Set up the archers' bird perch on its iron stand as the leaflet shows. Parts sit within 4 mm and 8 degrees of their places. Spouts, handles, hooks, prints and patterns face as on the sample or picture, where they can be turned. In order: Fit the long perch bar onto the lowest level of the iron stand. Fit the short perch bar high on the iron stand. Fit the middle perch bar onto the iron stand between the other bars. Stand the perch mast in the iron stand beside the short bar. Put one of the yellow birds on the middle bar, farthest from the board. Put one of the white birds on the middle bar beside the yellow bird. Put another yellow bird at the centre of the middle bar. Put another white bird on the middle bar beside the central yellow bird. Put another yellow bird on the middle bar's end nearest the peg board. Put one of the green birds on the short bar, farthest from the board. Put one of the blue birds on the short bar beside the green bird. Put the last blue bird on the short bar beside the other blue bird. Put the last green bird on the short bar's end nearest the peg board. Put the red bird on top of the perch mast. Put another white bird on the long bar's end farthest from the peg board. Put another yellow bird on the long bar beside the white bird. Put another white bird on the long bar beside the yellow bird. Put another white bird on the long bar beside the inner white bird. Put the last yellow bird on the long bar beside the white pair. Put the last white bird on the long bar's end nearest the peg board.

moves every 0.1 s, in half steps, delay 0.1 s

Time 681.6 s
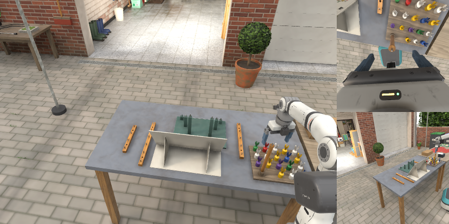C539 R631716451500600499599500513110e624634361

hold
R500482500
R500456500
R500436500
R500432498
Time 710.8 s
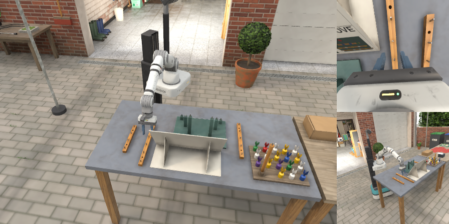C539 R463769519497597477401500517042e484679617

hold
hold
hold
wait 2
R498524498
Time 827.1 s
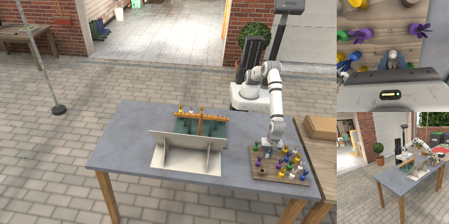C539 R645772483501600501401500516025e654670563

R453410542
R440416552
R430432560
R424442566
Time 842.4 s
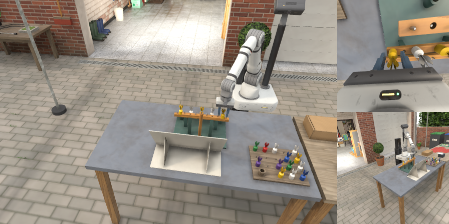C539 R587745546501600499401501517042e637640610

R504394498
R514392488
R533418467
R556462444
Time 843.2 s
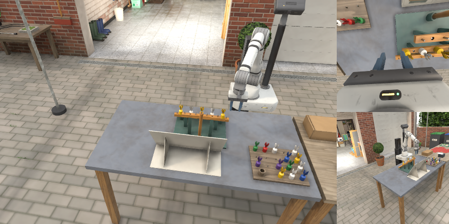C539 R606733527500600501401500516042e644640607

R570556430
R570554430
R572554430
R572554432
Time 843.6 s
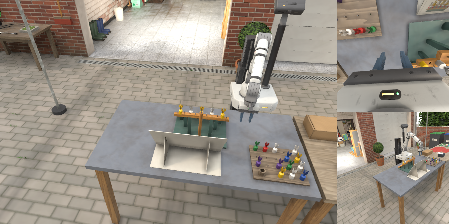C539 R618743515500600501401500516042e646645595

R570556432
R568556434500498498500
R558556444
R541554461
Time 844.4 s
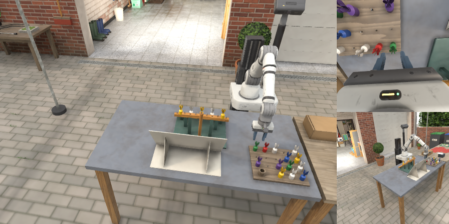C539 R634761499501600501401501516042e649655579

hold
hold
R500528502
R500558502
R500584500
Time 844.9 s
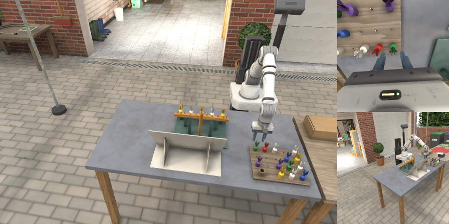C539 R634768499501600501401501516042e649657577

R498586498
R500574502
R500552500
R500524500
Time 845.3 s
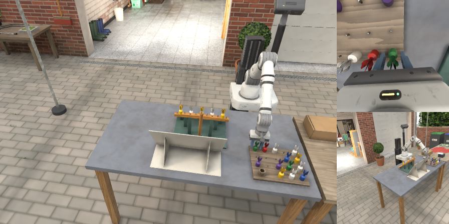C539 R634782499501600501401501516042e648663571

hold
hold
hold
hold
R500500500500500502478
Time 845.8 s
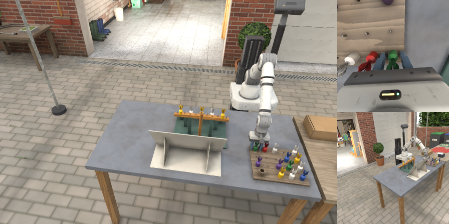C539 R634782499501600501401501516042e648663570

hold
R500500500500500500500
hold
hold
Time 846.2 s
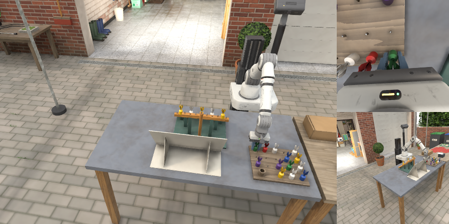C539 R634782499500600501401500516026e648664570

hold
R502498500500500500492
hold
hold
R500494502
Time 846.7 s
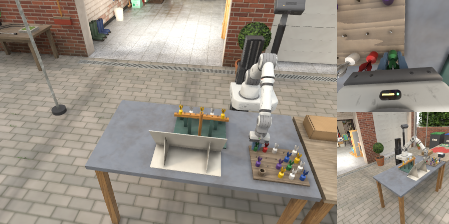C539 R634782499500600501401500516025e648663570

R498486502
R498466502
R492446502
R474422509
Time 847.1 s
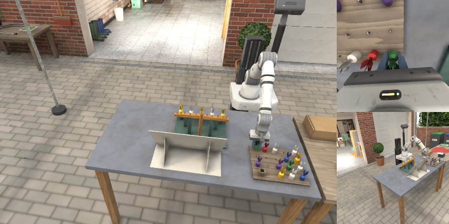C539 R633774500500600500401500515025e648661573

R453410518
R429412526
R417422531
R407434533
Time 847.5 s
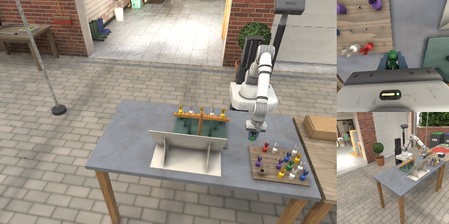C539 R619757505501600500401501515025e644654582

R401442535
R397450535
R395454535
R395456537
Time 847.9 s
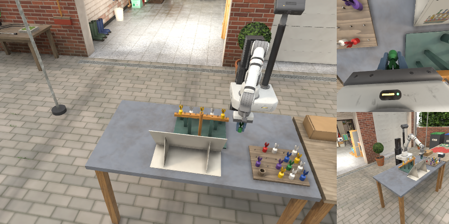C539 R599747512501600500401501515025e637651588

R395456537
R395456537
R397456537
R395456537500502500500
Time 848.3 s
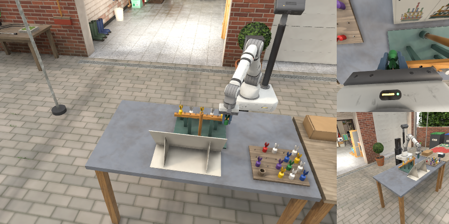C539 R581739519501600500401501515025e629651593

R395456537
R395456535
R395458535
R395456537
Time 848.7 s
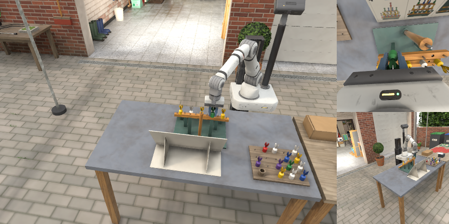C539 R557730527501600500401501516025e620654595

R395456537
R395458537
R395464537
R393480537
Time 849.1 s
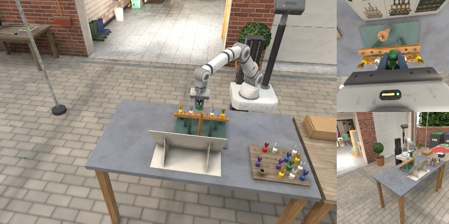C539 R536722535501600500401501516025e608661595

R401498535
R429528524
R462544513
R490540504
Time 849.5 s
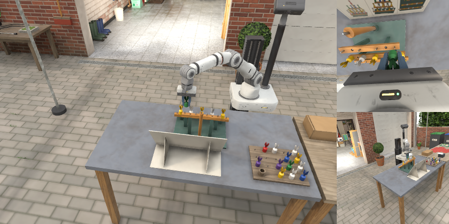C539 R524727540501600500401501516025e598670595

R498524500
R500510500
hold
hold
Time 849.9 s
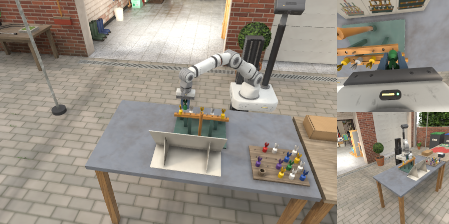C539 R523729540501600500401501516025e598670595

hold
hold
R502516500
R502532500
R502538498502502500500
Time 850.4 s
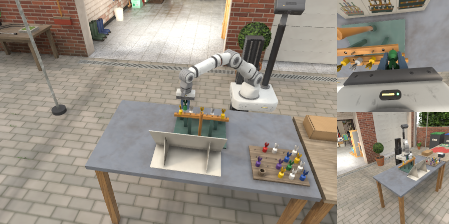C539 R524732540501600500401501516025e598670595

R500532498
R500526500500500502500
R500522502
hold
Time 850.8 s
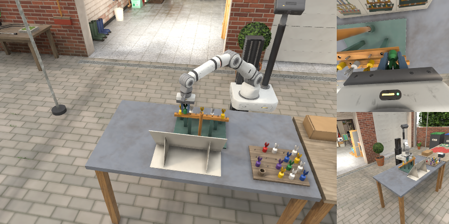C539 R524738540500600500401500517025e598670595

R500504500
hold
hold
R500500500500500500517
hold
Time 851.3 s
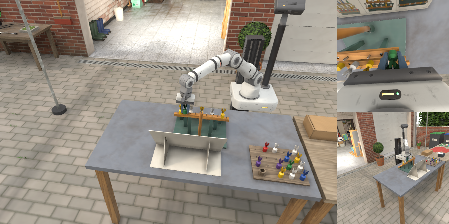C539 R524739540500600501401500517025e598670595

hold
hold
hold
hold
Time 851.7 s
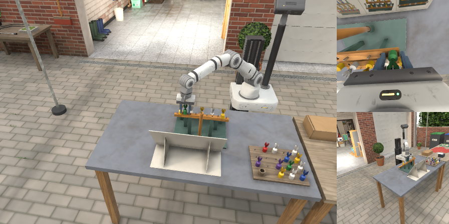C539 R524739540500600501401500517042e598670595

R500498500
R500496500
R502492500
R502474500
R500450500
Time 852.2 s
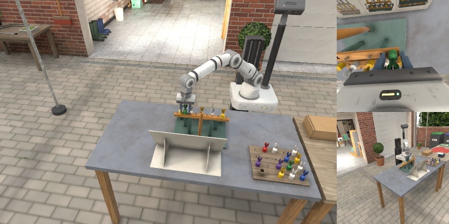C539 R524737540500600501401500517042e599670595

R500420500
R502400500
R518392493
R538402485
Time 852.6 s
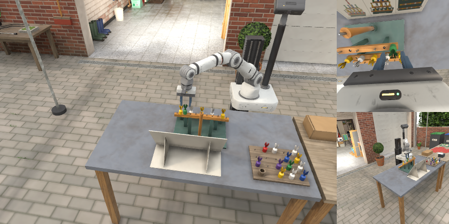C539 R525719539500600500401500517042e599669595

R567434472
R591468463
R607498457
R609514456
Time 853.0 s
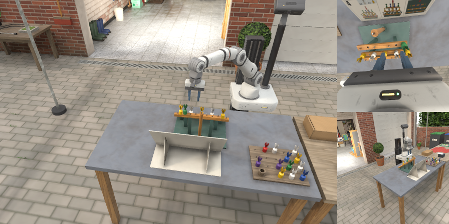C539 R544711531500600501401500517042e610661594

R607524459
R605530459
R605532459
R603532459
